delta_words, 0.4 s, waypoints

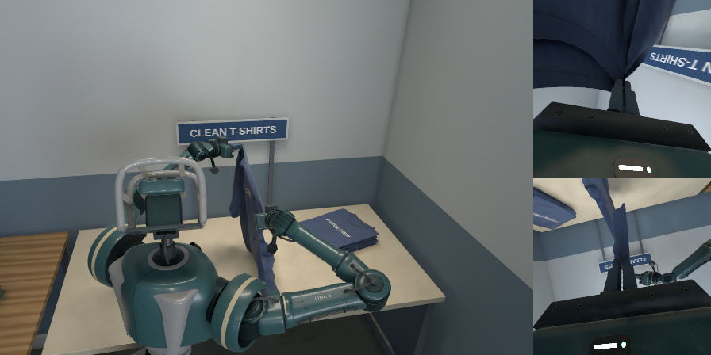R 19 754 1158, -24 47 85, -96 0 -27, 5. L -91 666 1554, 69 17 71, -72 1 70, 2. Base. Camera 2045, 2 46 89, 100 -3 0

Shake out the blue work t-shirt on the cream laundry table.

R left 40 down 41 near 9 tipaway 0 close 1 L left 43 down 44 near 8 tipnear 2 ccw 1 tipleft 2 close 2 B500500500
